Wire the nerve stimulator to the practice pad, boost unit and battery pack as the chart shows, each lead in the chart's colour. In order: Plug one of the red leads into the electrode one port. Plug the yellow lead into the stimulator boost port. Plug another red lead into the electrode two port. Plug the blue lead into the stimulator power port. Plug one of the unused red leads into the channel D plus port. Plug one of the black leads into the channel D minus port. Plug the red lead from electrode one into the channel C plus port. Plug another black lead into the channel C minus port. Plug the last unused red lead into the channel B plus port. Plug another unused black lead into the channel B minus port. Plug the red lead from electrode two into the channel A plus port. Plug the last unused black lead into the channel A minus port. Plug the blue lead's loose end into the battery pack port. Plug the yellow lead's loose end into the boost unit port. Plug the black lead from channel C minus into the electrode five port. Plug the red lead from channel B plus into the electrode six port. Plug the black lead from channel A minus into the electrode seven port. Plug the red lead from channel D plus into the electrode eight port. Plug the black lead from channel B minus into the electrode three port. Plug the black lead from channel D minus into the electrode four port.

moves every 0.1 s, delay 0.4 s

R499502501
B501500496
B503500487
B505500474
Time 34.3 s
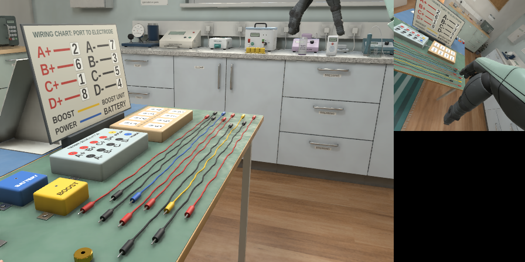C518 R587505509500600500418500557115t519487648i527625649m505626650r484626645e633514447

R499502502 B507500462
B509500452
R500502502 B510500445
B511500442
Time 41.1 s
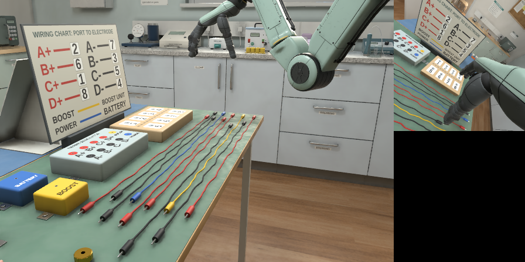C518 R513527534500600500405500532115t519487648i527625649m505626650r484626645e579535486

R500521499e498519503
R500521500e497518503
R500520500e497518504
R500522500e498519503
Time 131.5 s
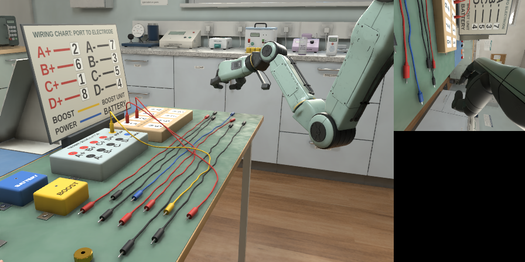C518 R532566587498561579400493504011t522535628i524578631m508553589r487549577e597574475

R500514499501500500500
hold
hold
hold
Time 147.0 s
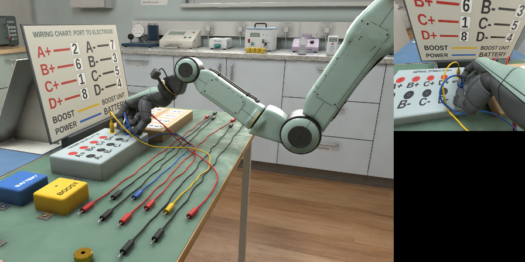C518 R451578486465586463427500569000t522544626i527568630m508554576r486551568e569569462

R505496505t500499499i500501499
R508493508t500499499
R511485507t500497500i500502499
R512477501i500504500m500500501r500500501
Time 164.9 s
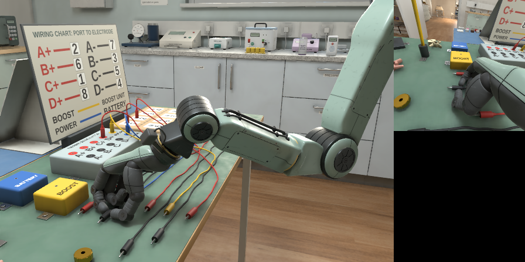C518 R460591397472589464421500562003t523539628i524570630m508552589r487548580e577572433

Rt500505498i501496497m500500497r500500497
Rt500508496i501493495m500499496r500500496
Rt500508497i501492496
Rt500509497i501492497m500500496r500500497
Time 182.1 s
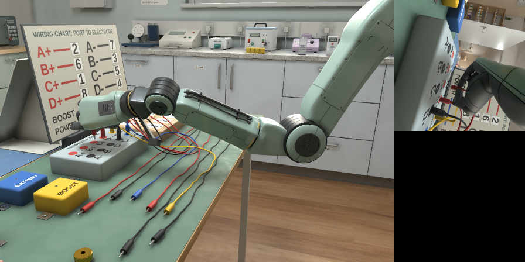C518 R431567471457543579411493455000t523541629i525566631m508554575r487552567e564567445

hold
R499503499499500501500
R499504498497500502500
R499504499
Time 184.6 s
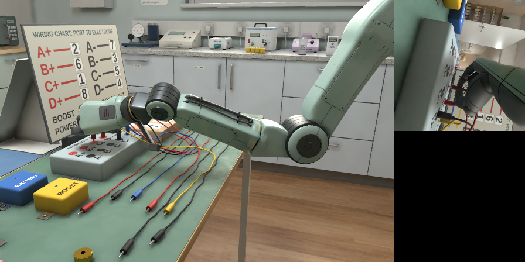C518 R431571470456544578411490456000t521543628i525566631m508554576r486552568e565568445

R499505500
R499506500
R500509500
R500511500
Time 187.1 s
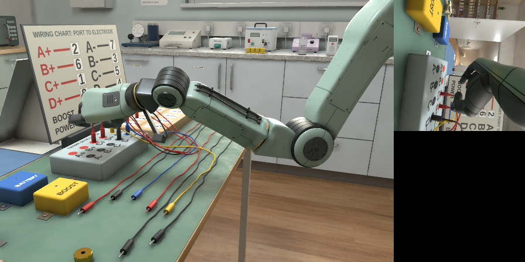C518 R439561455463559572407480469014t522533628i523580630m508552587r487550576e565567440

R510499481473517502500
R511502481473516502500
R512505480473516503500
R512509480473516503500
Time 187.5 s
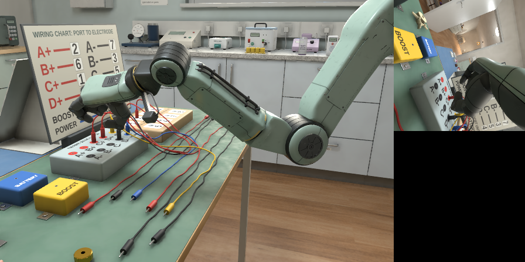C518 R445558444475583550405470502013t522533628i523580630m508552589r487549580e560564436

R512513480474515502500
R512516481474515502500
R512519482473516502500
R513523481473516502500
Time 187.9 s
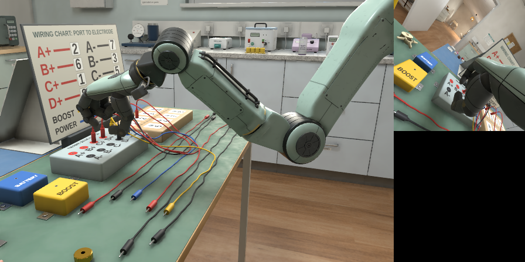C518 R451561433480597513412476541013t522533628i523579630m508552589r487549580e559564435

R514527480475515503500
R513531480480512502500
R511533482485508501500
R507531488492504501500
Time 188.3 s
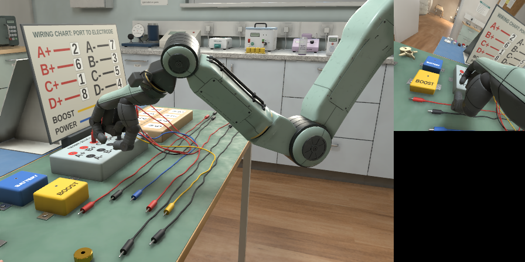C518 R457570423475595479425496566013t522533628i523579630m508552589r487549580e564567436

R504527494
R501516498
hold
R500501500
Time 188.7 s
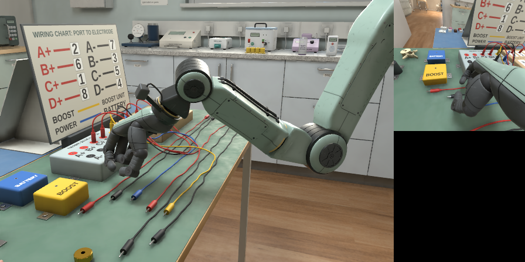C518 R461583416471589465433507574013t522533628i523579630m508552589r487549580e574571437

hold
hold
hold
hold
R500507500500502500500
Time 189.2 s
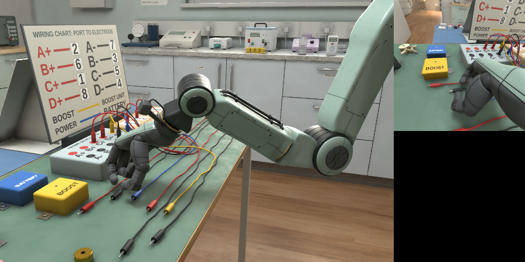C518 R461585416471589465433507574013t522533628i523579630m508552589r487549580e576572438

R499513500500503500500
R499515499
R500513499
R501510500
R501508500
hold
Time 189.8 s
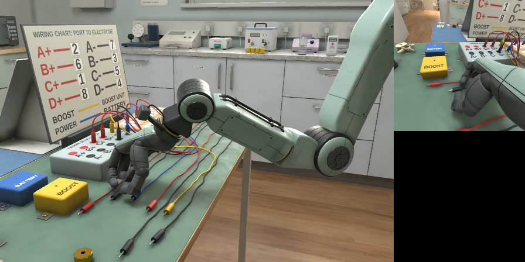C518 R460589416470589465435507575013t522533628i523579630m508552589r487549580e577572438

R500506500i500501501
hold
hold
Rt500500501i499502502
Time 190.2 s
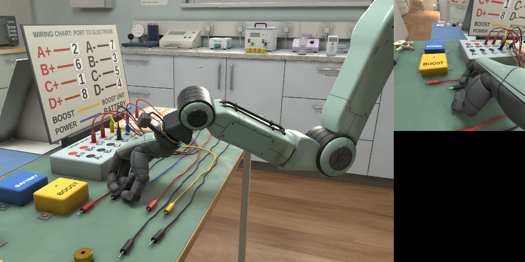C518 R460591416469589466435506575013t522533628i523578630m508552589r487549580e578573438

Rt500501500i499500501
Rt500505500i500496501
hold
Rt500504500i500496501
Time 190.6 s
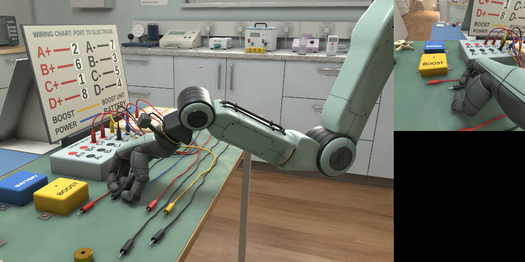C518 R460591416469589466435506575013t522533629i524578630m508552589r487549580e578573438

Ri500496500
Ri500496500
Rt500502500i501496500
Rt500502500i501496501
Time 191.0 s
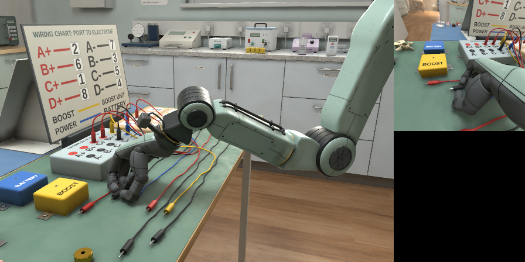C518 R460591417469589466435506575006t522538629i524575630m508552589r487549580e578573438

Rt500503500i500501501
Rt500500499i499500500
Rt500504498i500496498m500500499r500500499
R501506499t500507496i501492497m500500496r500500496
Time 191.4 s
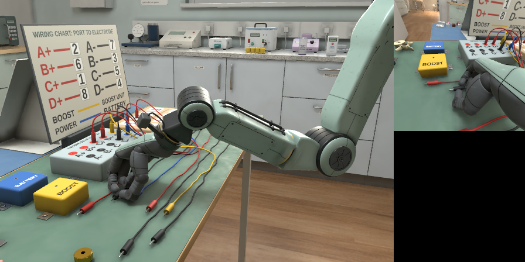C518 R460591417469589466435506576003t523540629i525572630m508552589r487549580e578573438

R501506499t501510496i502490496
Rm500500496r500500496
Ri501492497m500500496r500500497
Rt500508497m500500496r500500497
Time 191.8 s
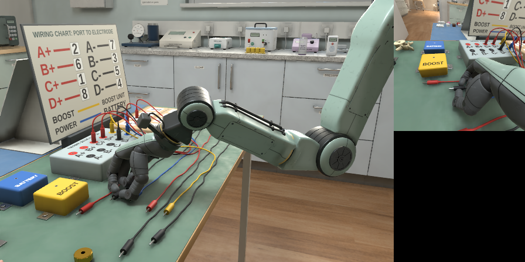C518 R460591416469589466435506575000t522543627i525570629m508552587r486549577e578573438

Ri501491497m500500496r500501497
R501506499m500500496r500501497
hold
Rt501509496i502491496m500501497r500501497
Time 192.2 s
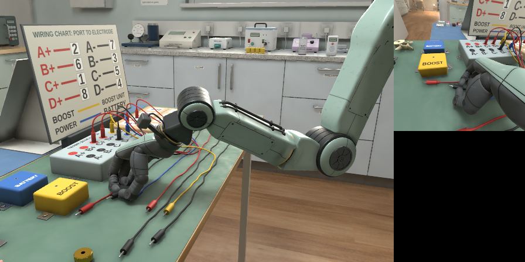C518 R460591416469589466435506575000t523544628i525569629m508552582r486549573e578573438

hold
hold
R501503498i501490496m500501499r500502499
R502492500
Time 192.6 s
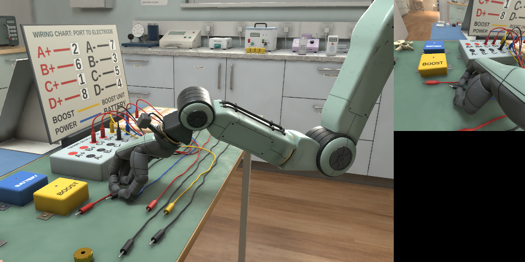C518 R460591416469589466435506575000t523544628i525568630m508553578r486550570e578573438

R503479504
R501465511503499500500i502492496m500500499
R498459517507496499500t500508496
R495462518515491497500
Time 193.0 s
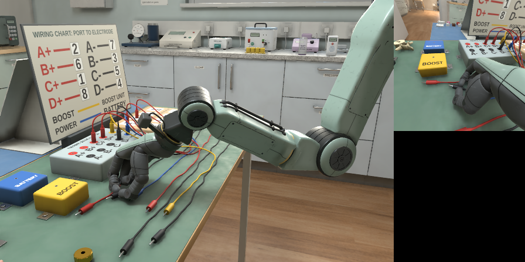C518 R461589417470589466435507575000t523544629i525568630m508554576r486552568e578573438

R492468517522486496500t500510495i501491495
R491470518525485496500i501490495
R490471520526485496500
R490473521526485497500
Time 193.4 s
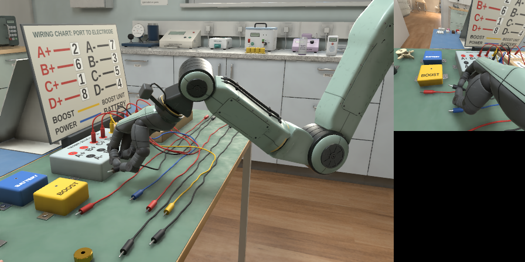C518 R460572424474594478428496569000t523544629i525568630m508554575r486552568e571570437

R490476521526485497500
R491481520526485497500
R491485520526484497500
R491490520525484496500
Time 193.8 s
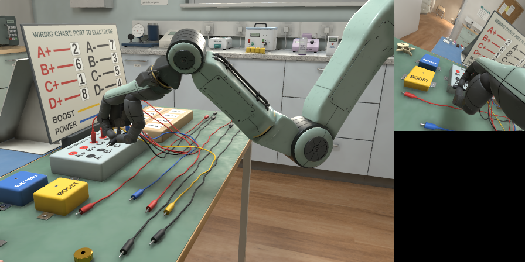C518 R456560435481597511413478545000t523544629i525568631m508554575r486552568e562565435

R492494520525485497500
R492498520526485497500
R493501520526485497500
R493504519525485497500
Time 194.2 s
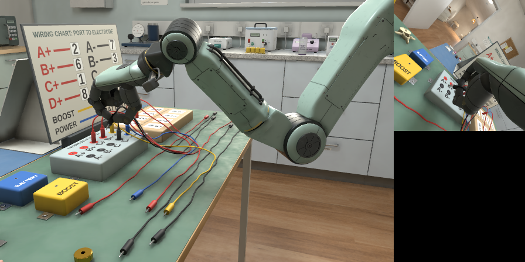C518 R452553444480590539406471517000t523544629i525568631m508554575r486552568e559564436

R493507519525484497500
R493511521526484497500
R494515521524485497500
R494524520518489498500
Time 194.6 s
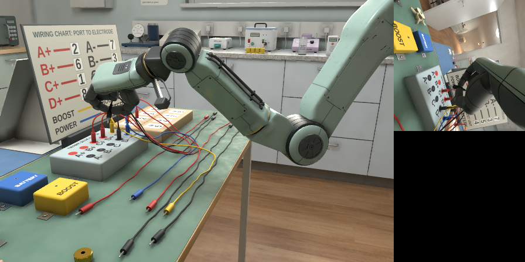C518 R448552454471570565404476484000t523544629i525568631m508554575r486552568e563566438

R494532517511494499500
R496533511505497500500
R499527503
R501517500t500508496i502492496
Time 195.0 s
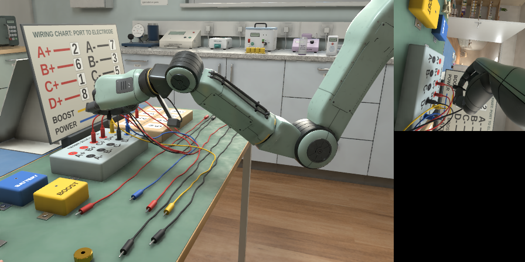C518 R445557464459547578410490458000t523544629i525568631m508554575r486552568e571570443

Rt500505497i501495497r500500499
Rt500504498i501496498
hold
hold
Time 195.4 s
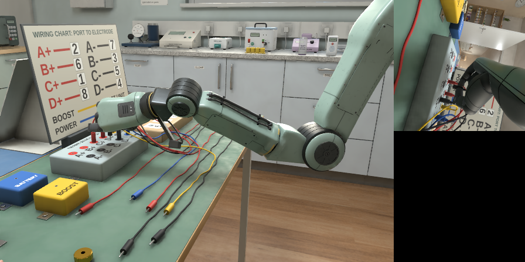C518 R444568466457543579411492455000t523544629i525568631m508554575r486552568e575572444

hold
hold
R500503500501500502500
R499506500502500504500
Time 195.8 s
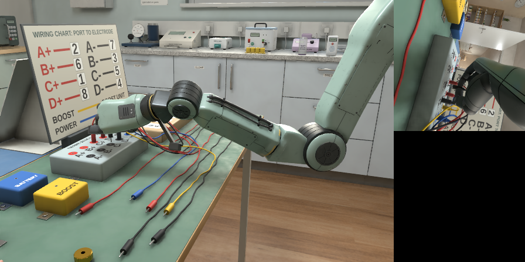C518 R444568466457543579411492455000t523543629i525568631m508554575r486552567e575572444

R500506499
R500505499
R500505500
R500505500
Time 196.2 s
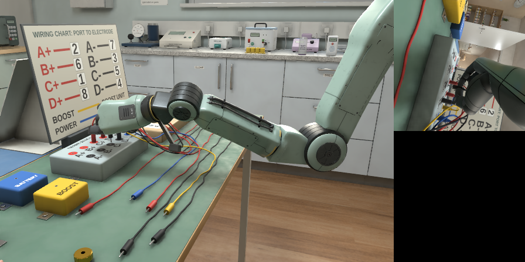C518 R443569467455541579411490455000t523543629i525568631m508554575r486552567e577573444

hold
hold
hold
hold
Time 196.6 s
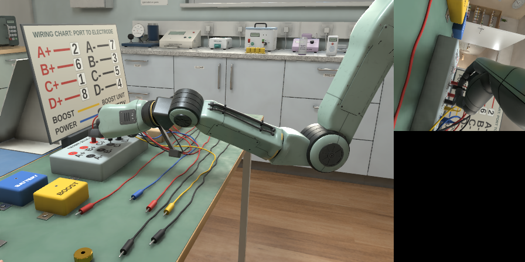C518 R443571467455541580411490455000t523543629i525568631m508554575r486552567e577573444

Rt500505498i500495498
Rt501506497i501494497
Ri501495497
Rt501505498i501495498
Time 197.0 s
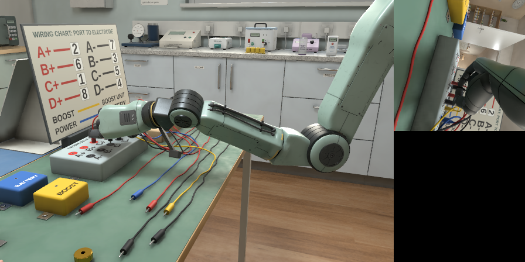C518 R443571466455541580411490455000t523543629i525568631m508554575r486552567e577573444

Rt501507497i501494497m500500501r500499501
R500503500t501508496i501493496
R500505500i501492496
Rt501509496i501491496
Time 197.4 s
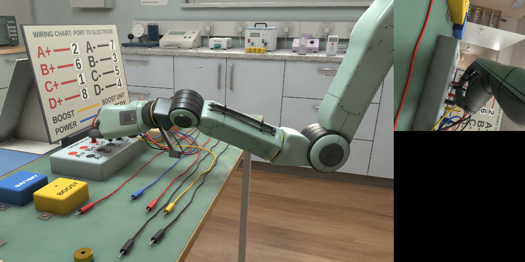C518 R444571466455541580411490455000t523543629i525568631m508554575r486552567e577573444

R500505500t502511495i502489494
Rt502513494i502488493
R499505500t503514493i503486492r500501500
Rt503516492i503485491
